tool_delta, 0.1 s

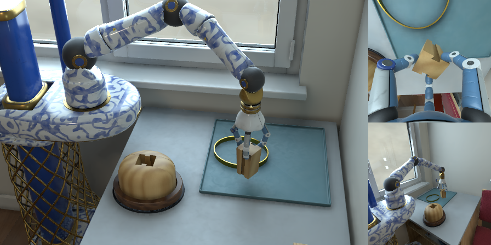R 182 964 1227, 1 100 -1, 71 -1 -70, 54, tips 0 -33 145, 32 17 146, -32 17 146. Base. Camera 1112, -1 57 82, 100 2 0

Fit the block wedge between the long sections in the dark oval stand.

R500500495500500500485t500514495i477488491m524490491 B500500500
